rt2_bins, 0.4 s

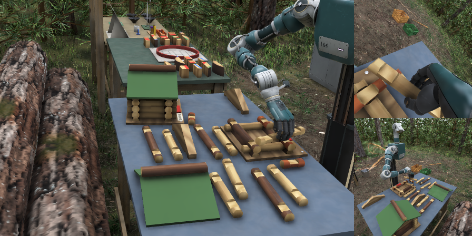R 262 -13 111, 0 1 -100, -8 100 1, 28, tips 15 26 124, 21 68 125, 4 68 125, -13 67 122, -28 65 109. Base. Camera 1328 998 789, -46 -79 -41, -87 49 4

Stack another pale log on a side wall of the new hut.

0 123 95 122 127 128 78 220 128 128 128 128 128 128 128 128 128 128 128 128 128 128 128 128 128 128
